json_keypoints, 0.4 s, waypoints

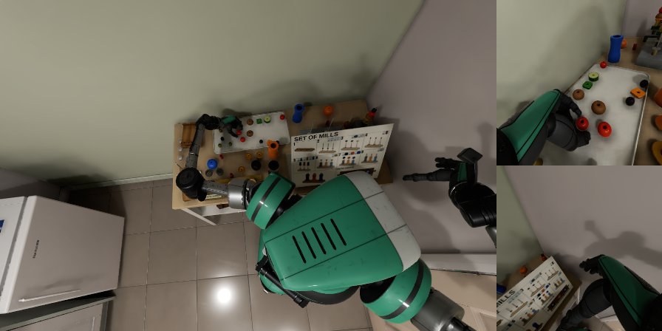R 328 -108 439, 16 52 -84, 87 -47 -13, 96, tips 15 -12 123, 21 106 124, 4 106 125, -13 107 122, -28 104 102. L 292 588 26, 5 -46 -89, -99 -11 0, 22, tips 15 -21 125, 15 -72 126, 6 -43 74, -10 -40 66, -22 -39 59. Base. Camera -104 110 1070, 24 28 -93, 59 -80 -9
{"right": {"points": [308.5, -170.7, 539.2, 277.4, -80.5, 446.1, 378.5, -135.5, 431.3], "thumb": [15.0, -12.0, 123.1], "index": [21.1, 105.6, 124.2], "middle": [4.0, 106.3, 125.3], "ring": [-12.5, 106.7, 121.6], "little": [-28.2, 104.4, 102.2]}, "left": {"points": [286.9, 642.8, 132.0, 271.6, 585.4, 25.7, 313.3, 589.9, 25.5], "thumb": [15.3, -20.6, 124.8], "index": [14.9, -71.7, 125.9], "middle": [6.1, -43.3, 73.7], "ring": [-9.6, -40.1, 65.8], "little": [-21.6, -39.4, 59.1]}, "base": [0.0, 0.0, 0.000]}

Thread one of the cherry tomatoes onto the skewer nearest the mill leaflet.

{"right": {"points": [308.6, -171.0, 539.2, 277.5, -80.8, 446.1, 378.6, -135.8, 431.3], "thumb": [14.9, -12.0, 123.1]}, "left": {"points": [286.8, 642.5, 128.3, 282.5, 586.7, 21.6, 302.4, 588.9, 21.6], "thumb": [15.3, -29.7, 123.8], "index": [16.1, -59.2, 125.0], "middle": [6.1, -43.7, 73.2], "ring": [-9.6, -40.0, 65.9], "little": [-20.8, -39.5, 59.2]}}
